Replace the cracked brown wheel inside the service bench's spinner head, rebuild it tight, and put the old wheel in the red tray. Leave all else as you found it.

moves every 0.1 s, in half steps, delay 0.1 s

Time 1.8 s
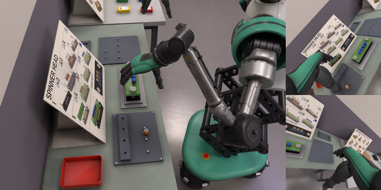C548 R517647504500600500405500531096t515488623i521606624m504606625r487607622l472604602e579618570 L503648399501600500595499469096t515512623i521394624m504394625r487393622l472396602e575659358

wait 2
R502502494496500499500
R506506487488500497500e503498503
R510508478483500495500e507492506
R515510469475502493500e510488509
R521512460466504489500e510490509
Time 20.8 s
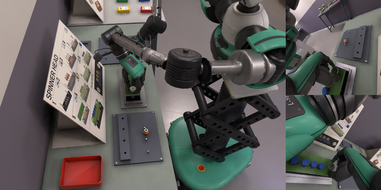C548 R488685465499600500402500521017t515525625i515569625m506543574r490540566l478539559e525606540 L493685426501600501419500559017t515475625i515431626m507457574r490460566l479461559e530621386

hold
hold
hold
R500500500
Rt500502500i500498500 Lt500496500i499503500
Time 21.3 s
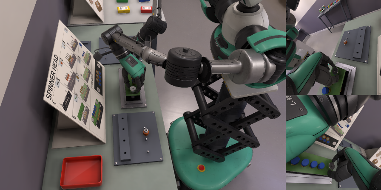C548 R488685465500600500402500521017t515525625i515569625m506543574r490540566l478539559e525606539 L493685426500600500419500559017t515475625i515431626m507457574r490460566l479461559e530621386

R500502500500496500500t500505500i500495500 L500500500500496500500t500493500i500505500
R500502500500492500500t500505500 L501500498500492500500i500506500
R502500501500492500500t500505500i500495500 L501500498500492500500t500499500
R500500500500490500500t500501500i500499500 L501500498500490500500t501491497i501508498
R500500500500488500500t501508498i501492498m500501499r500500499 L500500500500488500500t502482494i502515495m500500497r500500497l500500498
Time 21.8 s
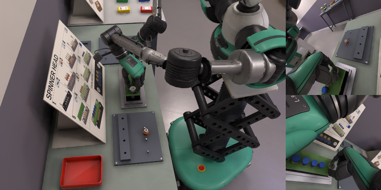C548 R488685465500600500401500516011t515528625i515566626m506543574r490540566l478539559e525607540 L493685426500600500417500555012t514472625i515434626m507457574r490460566l479461559e530621386

R500500500500486500500t501516495i502484495m500500497r500500497l501501498e506496508 L500500500500486500500t503476491i503521492
R500500500500484500500t501522492i503478492m500500497 L500500500500484500500t503477492m500500497r500500497l501500497
R500498500500478500500m500500497r500500497l501501497 L501498498502478501500t503477492i504521492m500500497r500500497
R500500500500448500500t501522493m500500497r500500497 L500498500501446502500m500500497r500500497l501500498e505506481
R500500500500412500500m500500497l500500498 L500500500501410502500m500500497r500500497l500500498
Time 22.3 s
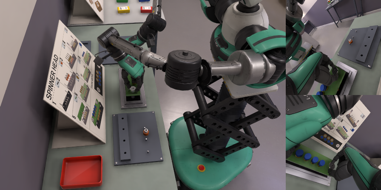C548 R488685465500600500400500503009t516530624i515564625m506543571r490540563l479540557e527607544 L493685426500600500410500543009t514470624i515436625m507457570r490460562l479461556e530623385

R502498501500400500500m500500497r500500497l500500498e540516569 L500498500502390501500e516508446
R502500501498404499500 L500498500502384499500t506477493i502520493m500500497r500499497l500500498
R502500501498416499500t502521493m500500497r500501497l500501498 L501498498502382501500e537502417
R500500500498424499500 L501498498502382501500t506477492m500500497l500499498e547494411
R500498500498428499500m500500497r500501498l500501498 L501498498504382501500
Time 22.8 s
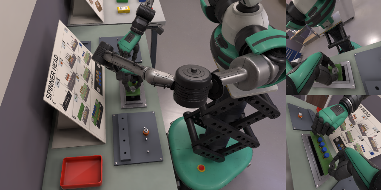C548 R488685465500600501433500426009t515530624i515564625m507544566r490541559l478540554e534610558 L493685426500600499417499444008t514470624i516436625m507457565r491460558l479460553e535624371

R500498500498430499500 L501500498504384501500m500499498r499499499e567484410
R500500500500426500500 L501498498504384501500
R500500500500420500500i504479492m500501499r500501499l500501499 L502498501501386502500m500499499l500499499
R500500500500410500500 L502498501501394502500r500499499e563466449
R500500500500400500500 L502498501503404503500e551450470
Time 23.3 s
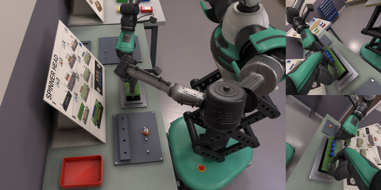C548 R488685465500600501494501400009t515530624i515564625m507544563r490542557l478542552e532619559 L493685426501600498507498400009t514469624i516435625m507455563r490459557l478459552e551620350

R500500500498394499500 L502500501503414503500
R500498500498390499500e451520421 L502498501501424502500e526456497
R500498500500388500500 L502498501502430501500e515476498
R500500500502384501500 L502500501502430501500e505502495
R500498500502384501500 L502498501502428501500
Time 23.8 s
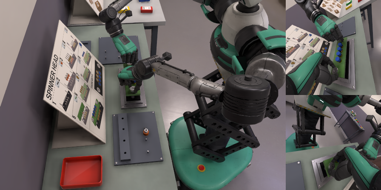C548 R488685465500600499580499439010t515530624i516564625m507545563r490542556l478542551e521626542 L494685426501600500571500430009t515469624i516435625m507455563r490458556l478459551e560609346

R500498500502384501500 L502498501500424500500
R500498500501384502500e484492411 L502500501499414502500
R500498500501382502500 L502500501501402502500
R500498500503382503500e499466435 L500498500502392501500e442482563
R500498500503386503500e504458455 L499498502502388501500
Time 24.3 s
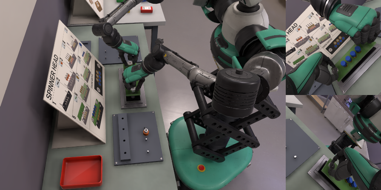C548 R488685465501600498592500540010t515530624i516564625m507545563r490542556l478542551e515626518 L494686426500600501600500499009t515469624i516435625m507455563r490458556l478459551e555608350

R499498502503420503500 L499498502499420502500
hold
R499498502501492502500 L500498500499492498500
L501498498499498498500t506478492r500499499
hold
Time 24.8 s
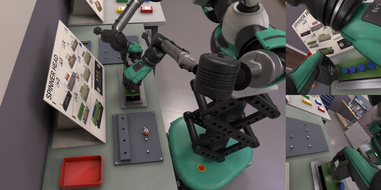C548 R488685465500600500564500577010t515530624i516564625m507545563r490542556l478542551e515621512 L494686426500600501590500543009t515469624i515435625m507455563r490458556l478459551e546606362

hold
R500498500500506500500t502518494i502482494r500501499 L499498502500506500500t503481494i502518494
R500498500500520500500t501508498i501492498 L499498502500518500500t501492498i501508498
R500496500500558500500t500499500i500501500r500499500 L500496500498556499500t499500500i501500500
R500494500500596500500t501499500r500499501e499512529 L500496500498594499500t500501500i501499500e555512432
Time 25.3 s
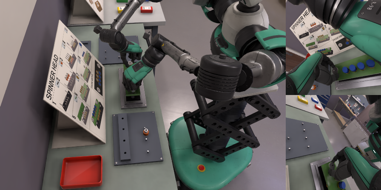C548 R488685465500600500572500569010t514529624i516564625m507545563r490543556l478542551e515622513 L494685426500600500594500534010t516470625i515435626m507455563r490457556l478459551e546606361

R500494500500614500500t501498500i500501500 L502494501498608499500t500501500i501499500
R499494502500618500500t501498500i500502500e507504568 L502494501500604500500t500501500i500498500
R501496502498620499500t501498500 L502494501500592500500t500503500i500497500
R501496502498622499500i500502500e523496601 L500496500500580500500
R501498502498622499500t500498500i500501500m500500501r500500501l500500501 L500498500500574500500t499503500i500499500m500501505r500502504l500500503
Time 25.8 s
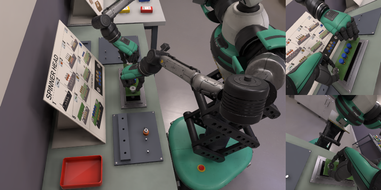C548 R488684465500600501599501484015t515526624i516568625m507545563r490542557l478542551e516624526 L494684426501600499589499455014t516473625i516432626m507455563r490457556l478459551e559610347

R500496500498620499500m500499505r500499502l501498503e541486604 L498498499501574498500m500502507r500501503l500501503
R502498499498618501500i499500500m500500506r500499506l501497504 L500498500501576498500i499501500m500502507r500502507l501502506
R502498499498616501500m500500506r500500504l500499504e555472589 L500500500501580498500m499500506r500501504l500501503
R502498501498610501500m500500506r500500503l500500503 L500500500501590498500m499499504l500500503
R502498501498602501500m500499504r500500502l500500503e546450545 L500500500501600498500m500499503r500500502l500500502e450538532
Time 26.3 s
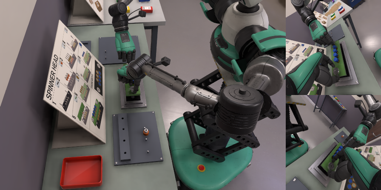C548 R488684465500600501532501405017t515525624i515569626m507544569r490541562l478540555e527620551 L493684426500600499540499408016t516476625i515431626m507458571r490460562l479460556e558617345

R502500499498590501500m500500503 L500500500501608498500
R502500499498580501500r500500502 L499500502500610500500r500500502
R502500499498570501500r500500502l500500501e522422481 L501502502498608499500r500500502l500500501e435516574
R502500499500562500500e515430475 L502502501498604499500
R504500501500562500500r500500502l501500501e505466481 L502502501496604499500
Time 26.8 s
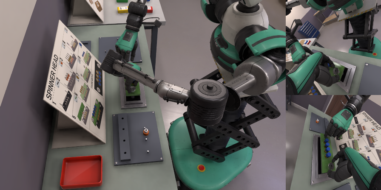C548 R488684465500600500450500413017t515525624i515569626m507544573r490541565l478540559e536604556 L493684426500600500442500419017t516476625i515431626m507457574r490460565l478460559e543626357

R502504501500566500500m500500501e493506494 L502504501496606499500l501501501
R498500499500574500500e482532499 L499502502496610499500
R498502499500590500500e468530479 L500504500496616501500
R498502499499606502500 L500504500496620501500e477478572
R501502498501614502500 L501504498493620502500e486464558
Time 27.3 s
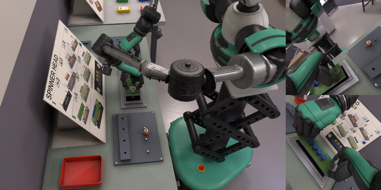C548 R488684465501600500410501456017t515525624i515569626m507544574r490541566l479540559e533604553 L493684426500600502400500494017t516476625i515431626m507457574r490460566l479461560e532626377

R501502498502600501500 L501502498493602502500
R502502499502558501500 L501502498496558501500
hold
hold
hold
